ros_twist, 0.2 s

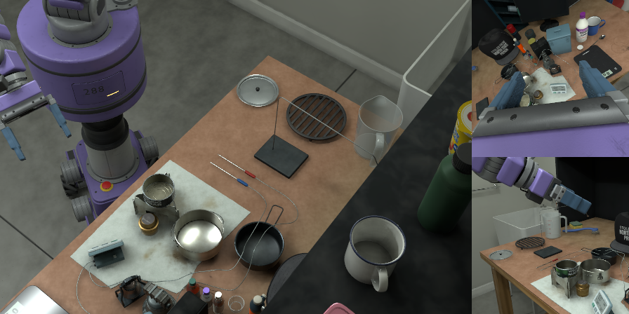R 535 -175 1254, 82 19 -54, 15 -98 -12, 94. Base. Camera 1418 -119 2306, -54 23 -81, 38 93 2

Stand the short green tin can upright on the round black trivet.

twist: {linear: {x: -0.001, y: 0.002, z: 0.002}, angular: {x: 0.00, y: 0.00, z: 0.00}}
gripper: {position: 0.094}
cmd_vel: {linear: {x: 0.000, y: 0.000}, angular: {z: 0.00}}
